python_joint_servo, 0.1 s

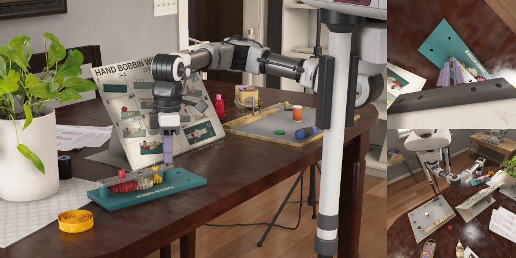R joints -32 98 -86 101 -82 92 -123, 302 509 79, 2 2 -100, -97 23 -1, 10. Torso joints 660. Base. Camera -1139 999 583, 90 -35 -27, -37 -93 -1
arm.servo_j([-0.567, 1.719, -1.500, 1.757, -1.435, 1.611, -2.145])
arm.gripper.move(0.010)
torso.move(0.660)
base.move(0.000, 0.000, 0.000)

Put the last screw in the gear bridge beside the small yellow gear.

arm.servo_j([-0.565, 1.711, -1.509, 1.761, -1.444, 1.602, -2.143])
arm.gripper.move(0.000)
